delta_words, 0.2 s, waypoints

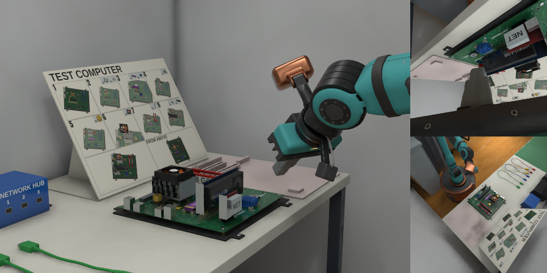R 136 280 1001, -33 69 64, -89 0 -46, 0. Camera 388, 0 22 98, 100 1 0

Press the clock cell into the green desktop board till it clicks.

R left 6 down 13 away 34 ccw 11 open 1
